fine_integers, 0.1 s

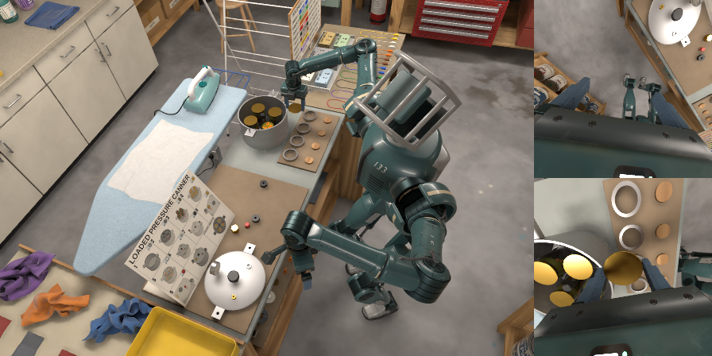R 227 -576 172, 0 0 -100, -83 56 0, 64. L 440 288 423, 0 0 -100, 0 -100 0, 110. Base. Camera 527 724 1409, -5 -61 -79, -97 23 -11
22658,-57627,17210,14684,-27760,-14,6448,44001,28816,42287,31383,4,-76,11000,0,0,0

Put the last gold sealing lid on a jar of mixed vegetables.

27807,-57196,18510,16351,-26811,-13,6032,44017,28828,42235,31380,12,-82,11000,1,-2,4
